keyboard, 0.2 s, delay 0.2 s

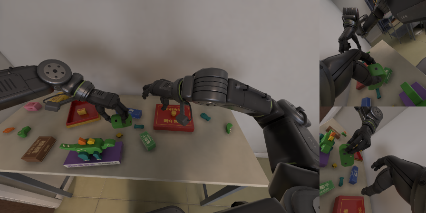R -18 274 304, -23 90 36, -81 -38 44, 62, tips 13 2 105, 20 76 105, 5 76 105, -8 33 56, -18 33 50. L -145 312 257, 22 97 -8, -97 22 2, 34, tips 13 -15 105, 20 -62 105, 6 -62 105, -8 -36 47, -18 -35 43. Base. Camera 498, 0 70 72, 100 0 0

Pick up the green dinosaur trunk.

R> a22 r1 s7 i7 q5 l5 L> a12 r8 w16 k8 q12 l2 x15
